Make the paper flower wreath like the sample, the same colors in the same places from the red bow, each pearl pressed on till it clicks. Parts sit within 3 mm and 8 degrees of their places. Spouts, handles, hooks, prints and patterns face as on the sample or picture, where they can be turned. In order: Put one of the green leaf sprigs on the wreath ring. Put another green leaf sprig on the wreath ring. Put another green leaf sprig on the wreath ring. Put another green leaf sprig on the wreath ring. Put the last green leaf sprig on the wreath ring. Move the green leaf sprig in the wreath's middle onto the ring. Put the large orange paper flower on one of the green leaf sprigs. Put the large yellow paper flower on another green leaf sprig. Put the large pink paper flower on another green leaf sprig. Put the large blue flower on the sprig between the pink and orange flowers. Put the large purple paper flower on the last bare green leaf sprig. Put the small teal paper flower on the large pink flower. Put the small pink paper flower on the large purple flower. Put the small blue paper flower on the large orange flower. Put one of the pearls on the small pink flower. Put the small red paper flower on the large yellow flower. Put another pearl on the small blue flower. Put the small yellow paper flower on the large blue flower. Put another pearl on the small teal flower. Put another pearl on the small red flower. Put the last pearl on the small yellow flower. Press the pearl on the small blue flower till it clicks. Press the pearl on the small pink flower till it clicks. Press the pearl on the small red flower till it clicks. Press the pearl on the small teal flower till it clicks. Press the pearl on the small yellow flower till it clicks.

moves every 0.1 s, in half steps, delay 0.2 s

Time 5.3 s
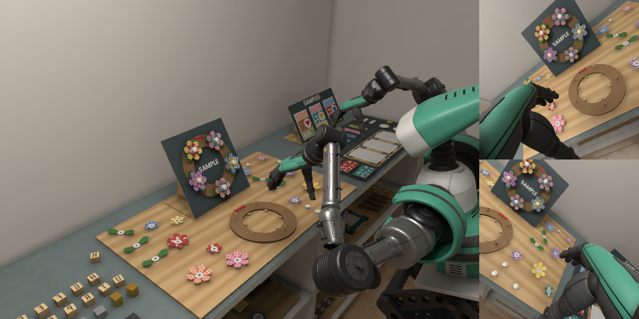C527 R588627560500600500421500561096t515488623i521606624m504606625r487607622l472604602e671607596 L536642490500600500579500439096t515512623i521394624m504394625r487393622l472396602e549636401

hold
B502503500
B507510498
B513520497
B519530495
B525538494
B530545493
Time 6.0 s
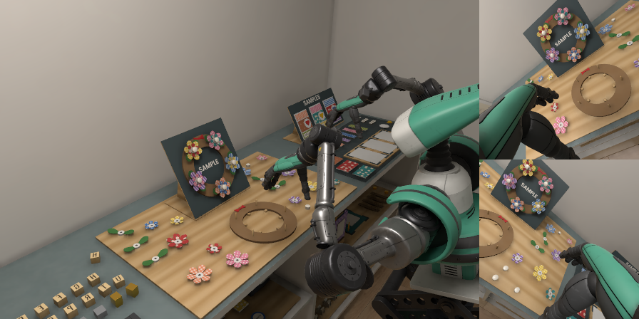C527 R581626557499600500421500561096t515488623i521606624m504606625r487607622l472604602e663607593 L528642489499600500578500438096t515512623i521394624m504394625r487393622l472396602e539636399

B533549493
B535552492
B535554491
B535554491
B534551492
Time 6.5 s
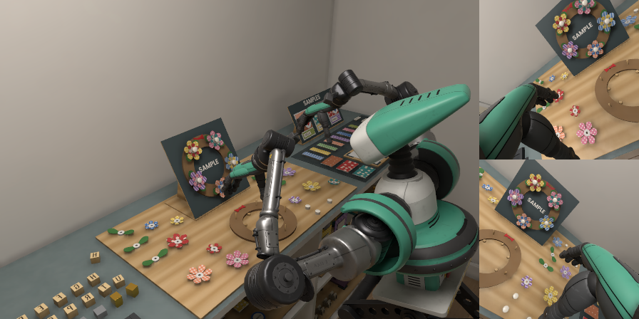C527 R555627550500600500423500563096t515488623i521606624m504606625r487607622l472604602e642607585 L500642483500600500577500436096t515512623i521394624m504394625r487393622l472396602e513636394

B531546493
B526540494
B521533495
B516524496
B509514497
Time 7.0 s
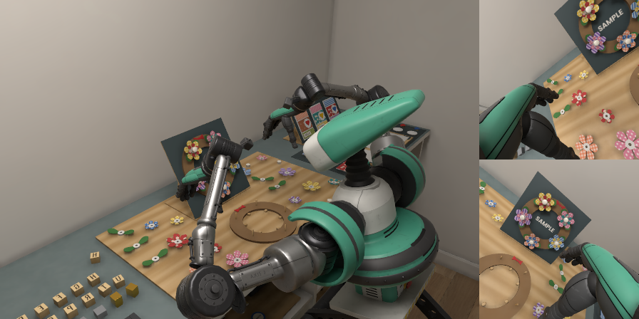C527 R526627542500600500425500566096t515488623i521606624m504606625r487607622l472604602e611607574 L469642477500600500575500434096t515512623i521394624m504394625r487393622l472396602e477636387

hold
hold
R508498501
hold
L496502498
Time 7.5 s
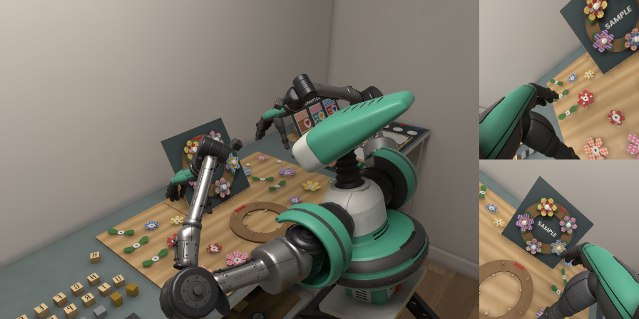C527 R523626542500600500425500566096t515488623i521606624m504606625r487607622l472604602e608607573 L466642476500600500575500433096t515512623i521394624m504394625r487393622l472396602e472636386

hold
hold
hold
R502500499
R496502493494500502500
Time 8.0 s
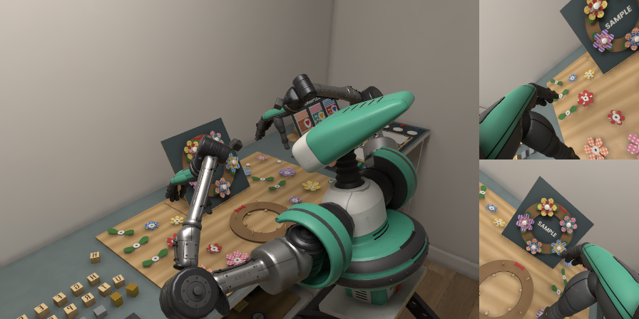C527 R523627542500600500425500566096t515488623i521606624m504606625r487607622l472604602e608607573 L466642476500600500575500433096t515512623i521394624m504394625r487393622l472396602e472636386

R492508478481498502500
R488512460467496504500e504504502
R485512440451496506500e507504502
R484504420437498508500e507510505
R484490407421502508500e508514506
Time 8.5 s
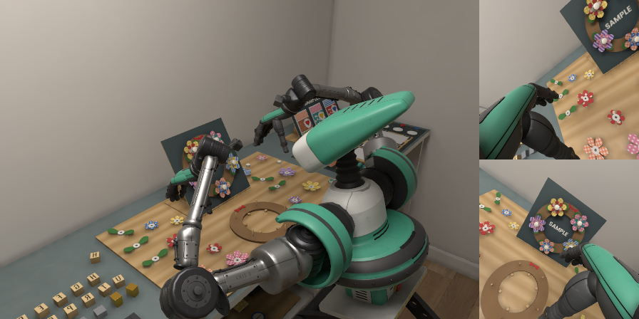C527 R521629534498598482424510564096t515488623i521606624m504606625r487607622l472604602e608608573 L465642476500600500575500433096t515512623i521394624m504394625r487393622l472396602e472636386

R482470401406508505500e510518510
R481444404393516502500e510520510
R479418417385522498500e515518509
R475394443381526494500e513522510
R468380477380530489500e515520509
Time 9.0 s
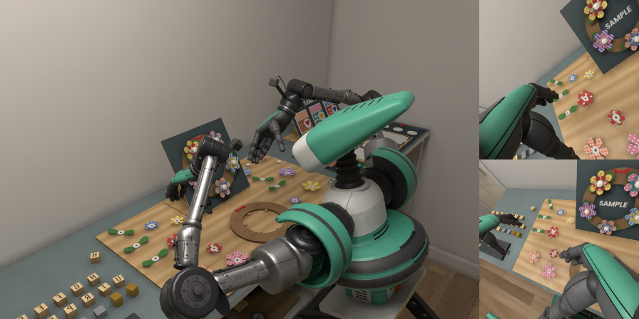C527 R516619507489552416427553543096t515488623i521606624m504606625r487607622l472604602e610611575 L465642476500600500575500433096t515512623i521394624m504394625r487393622l472396602e472636386

R462380510381532484500e515522509
R460390540387530481500e511520507
R461408563397528478500e511520507
R463428574410526478500e509516505
R467448573425524481500e509514505
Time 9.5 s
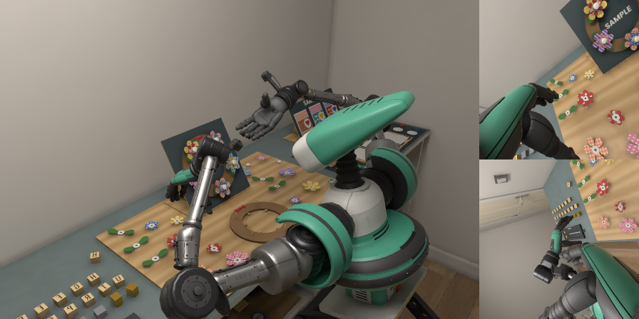C527 R504583509460450423442579479096t515488623i521606624m504606625r487607622l472604602e613617577 L465642476500600500575500433096t515512623i521394624m504394625r487393622l472396602e472636386

R477468563443518487500e508512504
R486482543462512492500
R492494522481506495500
R498496507
hold
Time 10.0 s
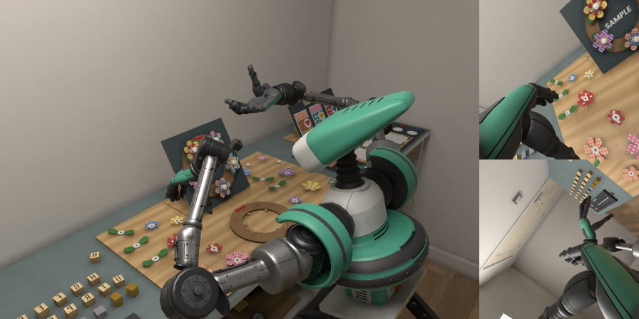C527 R498574524444428458446570453096t515488623i521606624m504606625r487607622l472604602e615619578 L466642476500600500575500433096t515512623i521394624m504394625r487393622l472396602e472636386

R502498499500500500500
hold
R500500500
R496498508493502498500
R490492526478506495500
R485488548461510490500
R480490570443514484500
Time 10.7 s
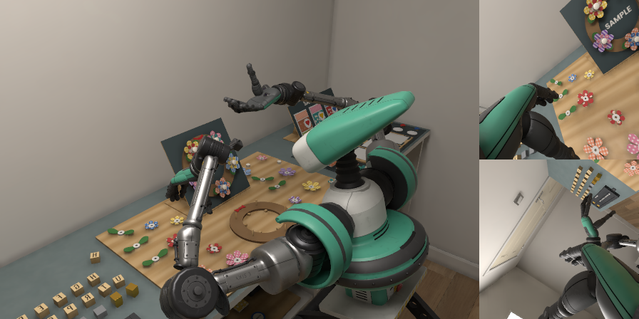C527 R496573527442426466446566448096t515488623i521606624m504606625r487607622l472604602e615620578 L466642476500600500575500433096t515512623i521394624m504394625r487393622l472396602e472636386

R478496593428518481500
R476506613414522480500
R476524633400524478500e504528507
R484548645389526477500e504530507
R494572652378528480500e508534506
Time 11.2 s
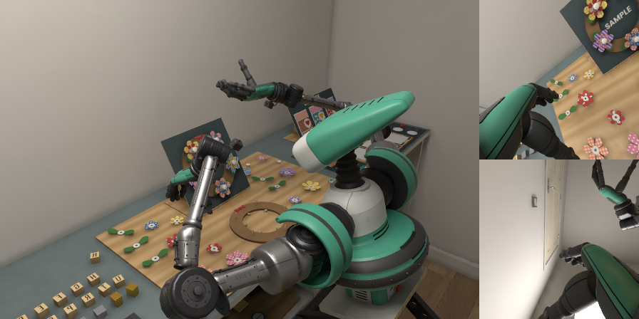C527 R490573553429433522444534424096t515488623i521606624m504606625r487607622l472604602e615624579 L466642476500600500575500433096t515512623i521394624m504394625r487393622l472396602e472636386

R506600650371532481500
R518626640366538485500
R534644622369544488500
R547656599373548490500
R561658574380554492500
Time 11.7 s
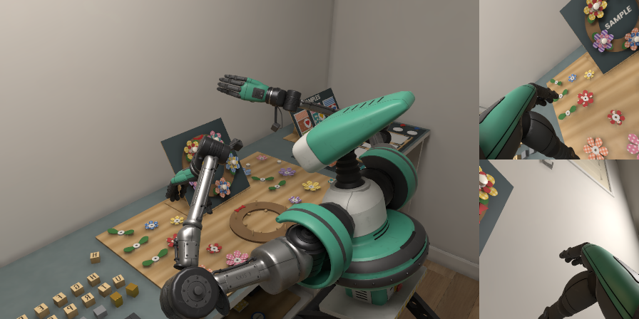C527 R493607598445524580420455459096t515488623i521606624m504606625r487607622l472604602e618635581 L466642476500600500575500433096t515512623i521394624m504394625r487393622l472396602e472636386

R570652551388558493500e508534501
R575640529400560491500
R576624511413560488500
R571602499429556488500
R565584491443550487500e504518499
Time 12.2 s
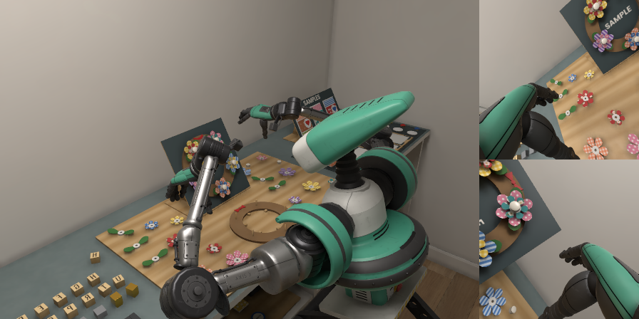C527 R513649609483592537422465551096t515488623i521606624m504606625r487607622l472604602e622642581 L466642476500600500575500433096t515512623i521394624m504394625r487393622l472396602e472636386

R557564487456542487500e504518499
R544546487466532489500e502512499
R529528492478520492500
R515512496491510495500
hold
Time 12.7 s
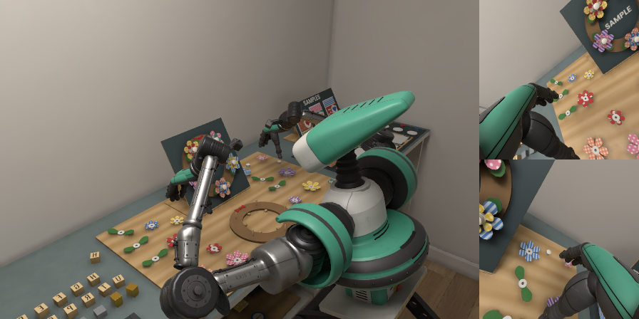C527 R527665605498600503443497582096t515488623i521606624m504606625r487607622l472604602e623646581 L466642476500600500575500433096t515512623i521394624m504394625r487393622l472396602e472636386

hold
R500500500500500500500
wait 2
Li499500500m500513500r500505501
Li497500500m500539491r500528499l501515506
Li495500500m501557468r501560478l505546502
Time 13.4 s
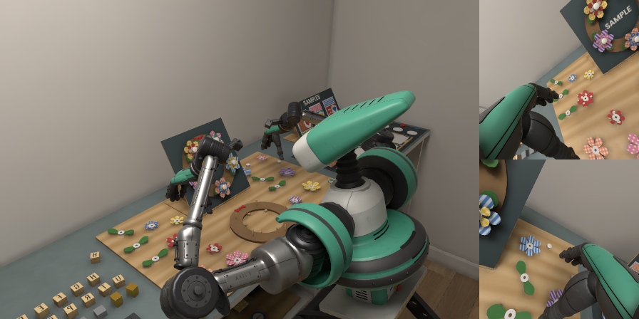C527 R528667604500600500446500584096t515488623i521606624m504606625r487607622l472604602e623646581 L466642476500600500575500433096t515512623i521394624m504394625r487393622l472396602e473636386

Li495500500m502548453r502560452l507564478
Lm502524459r503536447l506549454
Lr502509465l503521458
Ll500502477
Ll500498494
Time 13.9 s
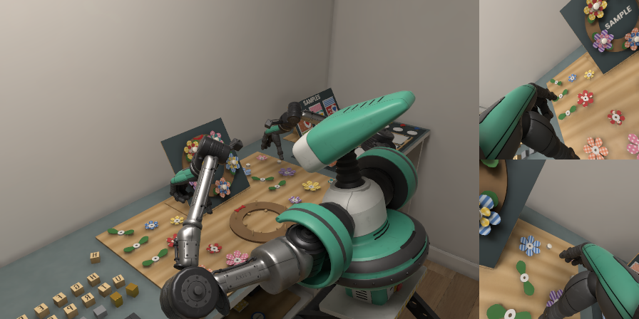C527 R528667604500600500446500584096t515488623i521606624m504606625r487607622l472604602e623646581 L466642476500600500575500433072t515512623i515395624m506456578r490460573l479463574e473636386

Lr500500499l500499497
Ll501500498
Ll501500498
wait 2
Ri499500500m500487500r500495501
Ri496500500m500461491r500472499l501485506
Ri495500500m501443468r501440477l505454502
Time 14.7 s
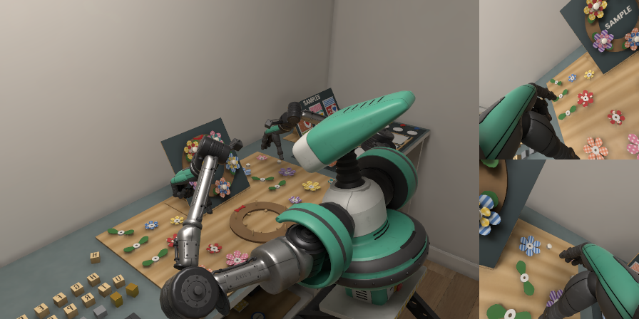C527 R528667604500600500446500584096t515488623i521606624m504606625r487607622l472604602e623646581 L466642476500600500575500433072t515512623i515395624m506456575r490460566l479461560e473636386

Ri495500500m502452453r502440452l507436478
Rm502476459r504464447l506451454
Rm501494478l504479458
Rl501499479
Rr500501497l500501493
